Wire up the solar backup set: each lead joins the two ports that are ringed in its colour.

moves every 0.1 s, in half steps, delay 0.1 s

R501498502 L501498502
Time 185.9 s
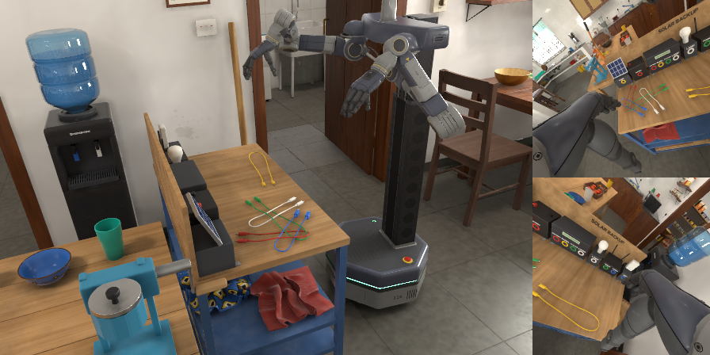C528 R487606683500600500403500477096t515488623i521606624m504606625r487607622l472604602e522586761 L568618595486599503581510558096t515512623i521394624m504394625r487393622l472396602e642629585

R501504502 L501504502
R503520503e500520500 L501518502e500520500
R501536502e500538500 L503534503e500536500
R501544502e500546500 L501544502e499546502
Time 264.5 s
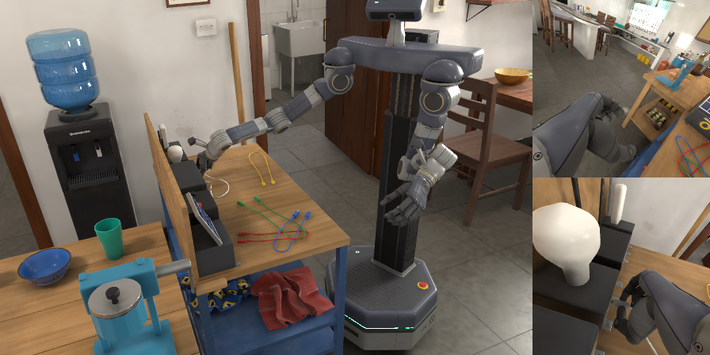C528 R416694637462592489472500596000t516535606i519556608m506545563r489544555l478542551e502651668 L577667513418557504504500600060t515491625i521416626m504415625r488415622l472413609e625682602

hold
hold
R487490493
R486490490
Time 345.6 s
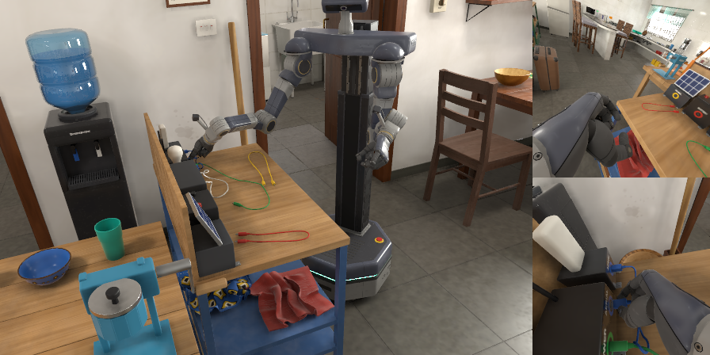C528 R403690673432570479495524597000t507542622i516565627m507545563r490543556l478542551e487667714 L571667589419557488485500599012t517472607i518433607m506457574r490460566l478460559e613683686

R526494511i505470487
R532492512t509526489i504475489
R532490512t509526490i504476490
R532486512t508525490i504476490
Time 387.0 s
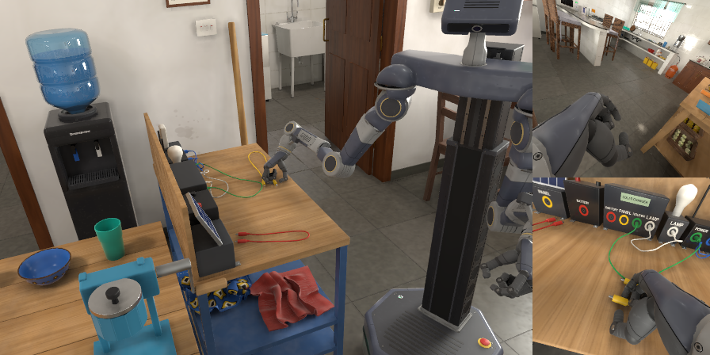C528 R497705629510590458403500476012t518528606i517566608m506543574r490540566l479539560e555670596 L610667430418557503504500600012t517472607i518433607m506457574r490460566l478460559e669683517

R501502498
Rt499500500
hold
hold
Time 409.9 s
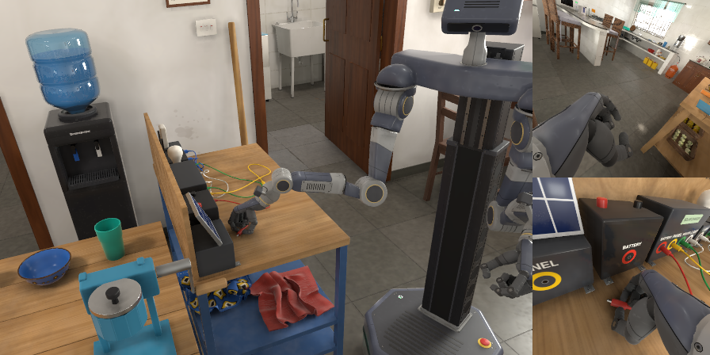C528 R464705544479590462412500548002t518533606i519557608m507543574r490540566l479539559e575677557 L610667430418557503504500600012t517472607i518433607m506457574r490460566l478460559e669682518

R502448509500512500500t501512494i502490494m500500497r500500497l501501497
R502434515500522500500t501509496i502492496m500500497r500500497l501501497
R500434523501536498500m500500497
R499442529501546498500t501510495i499490495m500500497r500500497l500500498
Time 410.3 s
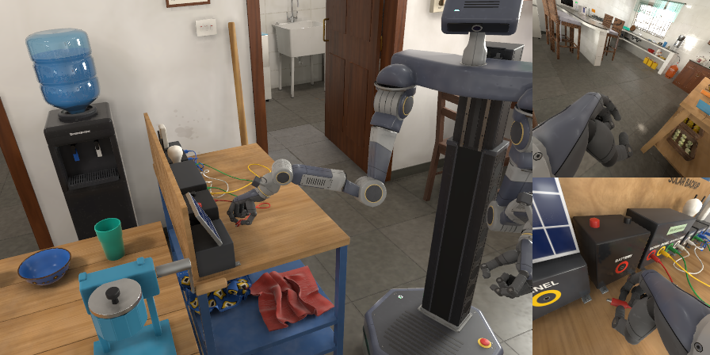C528 R464695546475590464417500556000t518535606i521557607m507543570r490540562l479540556e574675554 L610667430418557503504500600012t517472607i518433607m506457574r490460566l478460559e669682518

R498460532502550499500t501512494i500488494m500500497r500500497l500500498
R498478531503550497500t502514492i502487492m500500497l500500498
R497496528501546496500t502516490i502485490m500500497r500501498l500501498
R494512523501540498500t503516491i500486491m500500497
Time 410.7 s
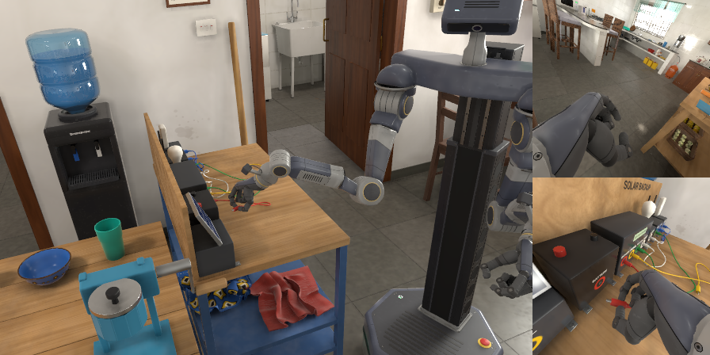C528 R463686553466591476443500582000t517535606i522556608m507543566r491540558l479540553e569670547 L610667430418557503504500600012t517472607i518433607m506457574r490460566l478460559e669682518

R485524517502534501500t502511494i502490494r499501498l500501499
R477530508502526501500t501508496i501492496m500501498r499501498l500501499
R475528500500516500500
R478522496t501509495m500502499r500502499
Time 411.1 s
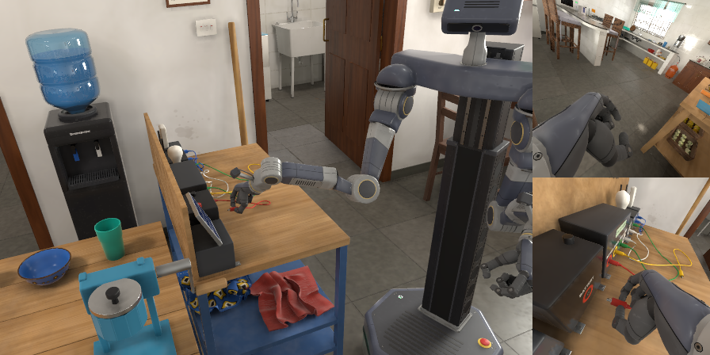C528 R460691557461591486466500594000t518535606i520556608m507544563r490541556l479541551e564667545 L610667430418557503504500600012t517472607i518433607m506457574r490460566l478460559e669682518

R488512497
R498502499500500500500
hold
hold
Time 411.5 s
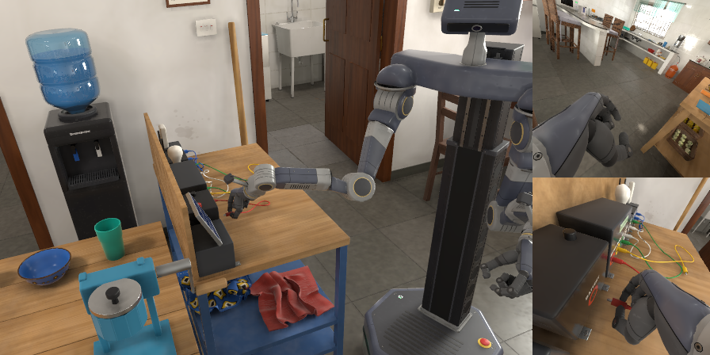C528 R456694556461591487469500595001t518535606i519556608m507545562r490543556l478541551e562665545 L610667430418557503504500600012t517472607i518433607m506457574r490460566l478460559e669682518

hold
hold
R486500496500498500500t502511495i502490495
R473502493500494500500t502511494i502490494
R475502493
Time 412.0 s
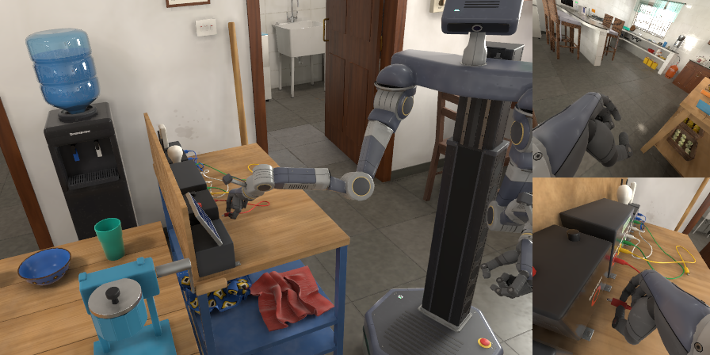C528 R454694555461591487468500595001t518535606i519556608m507545562r490543556l478541551e561664544 L610667430418557503504500600012t517472607i518433607m506457574r490460566l478460559e669682518

R483498495
R491498496
R494498498
R496498499
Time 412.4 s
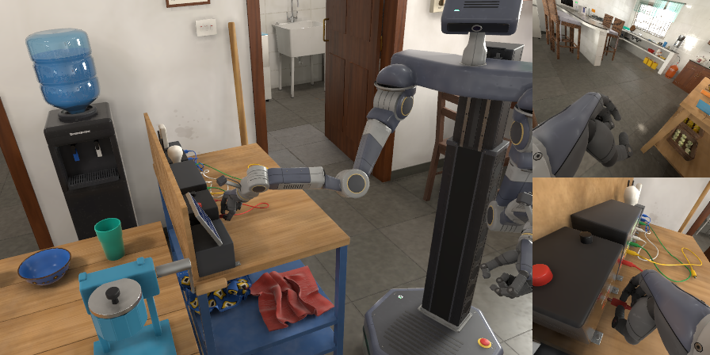C528 R450695554462591486467500594001t519535606i519556607m507545562r490543556l478541551e557662544 L610667430418557503504500600012t517472607i518433607m506457574r490460566l478460559e669682518

R496498499
R494498498
R494496498t502514493i503488493
Rt502516491i503486491
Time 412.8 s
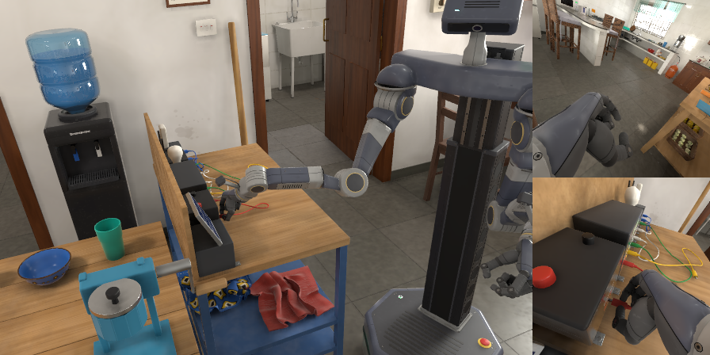C528 R449695554462591486467500594001t518535606i519556607m507545562r490543556l478541551e556661544 L610667430418557503504500600012t517472607i518433607m506457574r490460566l478460559e669682518

Rt503518489i504483489
Rt504521487i504481487
Rt504523485i505480485
R497498497t504524484i505479484
R495496497
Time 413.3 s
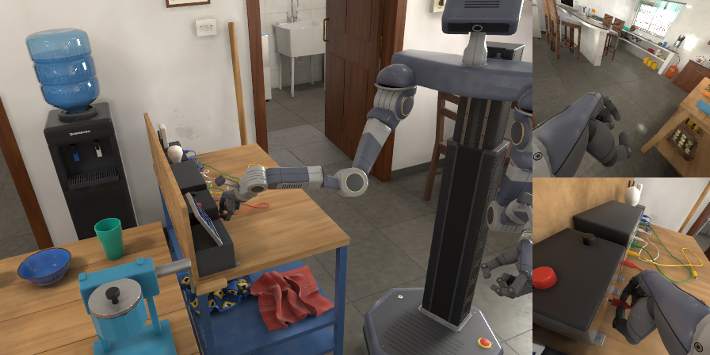C528 R449695554462591486467500594001t517535606i519556608m507545562r490543556l478541551e556661544 L610667430418557503504500600012t517472607i518433607m506457574r490460566l478460559e669682518

R491494496
R489492493
R487492493
R486492490
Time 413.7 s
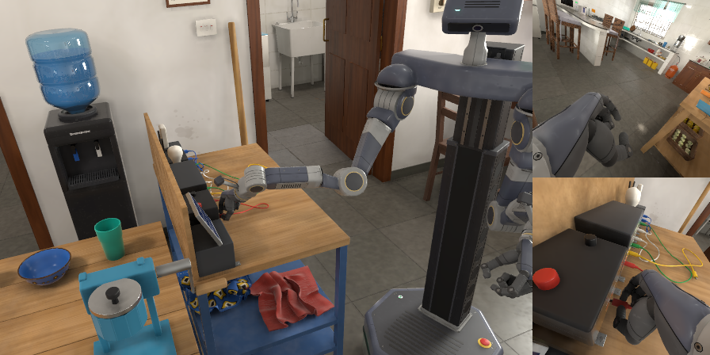C528 R449694553462592487467500594001t517536606i518557608m507545562r490543556l478541551e555660544 L610667430418557503504500600012t517472607i518433607m506457574r490460566l478460559e669682518

R486492490
R485494488
R481492487
R481492487
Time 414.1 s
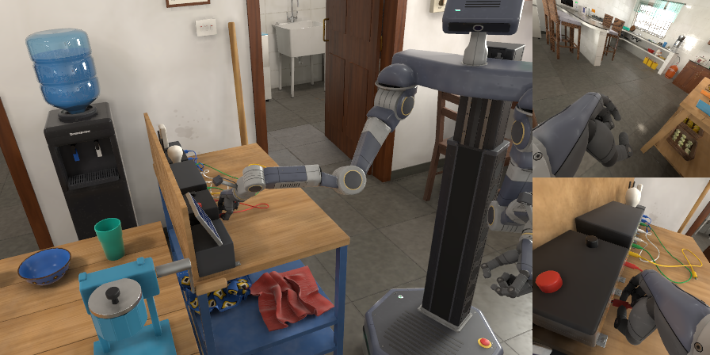C528 R448694553462592487468500595000t515536605i518557608m507545562r490543556l478541551e554659544 L611667430418557503504500600012t517472607i518433607m506457574r490460566l478460559e669682518

hold
R488494491t507522485i506477482
R495494495
R499498498498498506500
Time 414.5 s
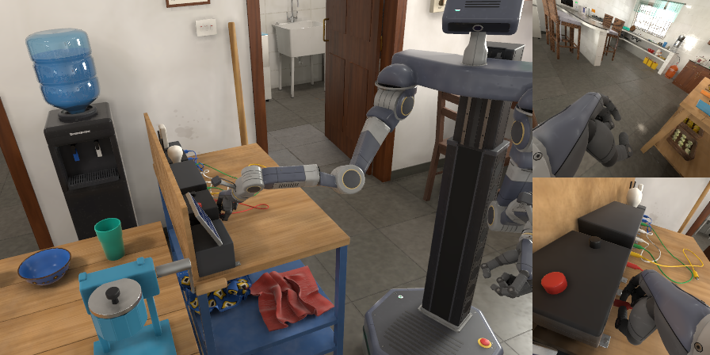C528 R447694553462592487468500595000t514536605i518557608m507545562r490543556l478541551e553658544 L610667430418557503504500600012t517472607i518433607m506457574r490460566l478460559e669682518

R502500499497498510500e518512496
R502500501494498515500
R502500501493498517500
R502498499497500512500
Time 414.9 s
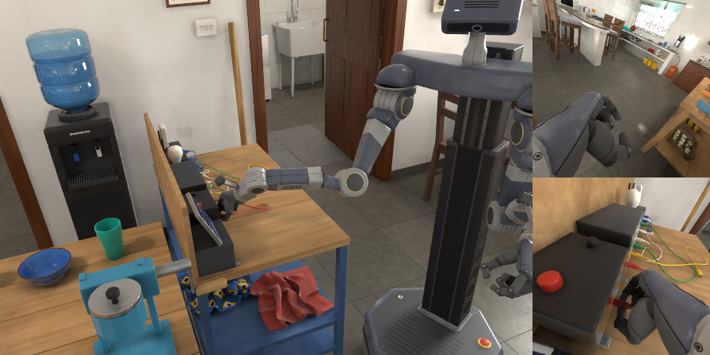C528 R447695553456588484467500594000t515536605i518557608m507545562r490543556l478541551e557661544 L610667430418557503504500600012t517472607i518433607m506457574r490460566l478460559e669682518

hold
R502496499499500502500
hold
hold
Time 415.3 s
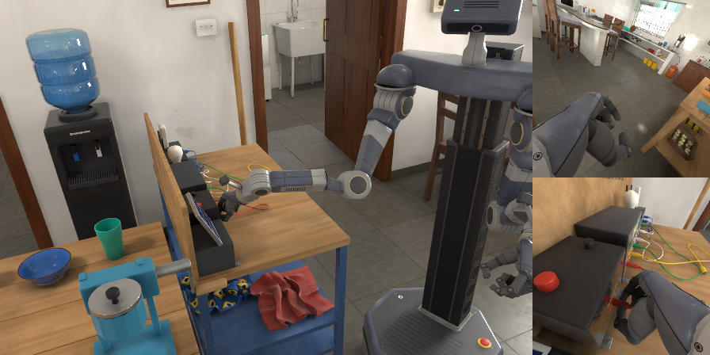C528 R447695553452586483467500594000t516536606i518557608m507545562r490543556l478541551e559663545 L610667430418557503504500600012t517472607i518433607m506457574r490460566l478460559e669682518

R502496501t503518490i504482488
Rt501506497i501493497
R503496503t500499500i500501500
Rt501498500i500502500
R505498503t501497499i500503499
